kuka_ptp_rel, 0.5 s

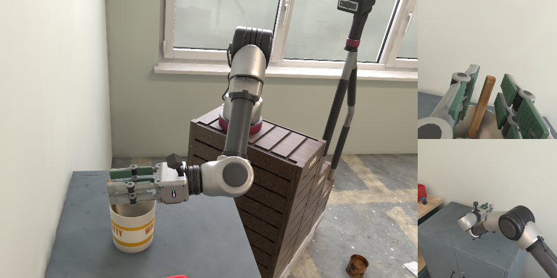R joints -27 52 83 -94 76 -46, 1042 53 1055, 63 -76 -13, -77 -64 1, 34. Camera 1455 523 1536, -74 -46 -50, -57 81 10

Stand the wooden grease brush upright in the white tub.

PTP_REL {A1 -3.53, A2 -3.07, A3 1.64, A4 2.79, A5 2.44, A6 -1.60}
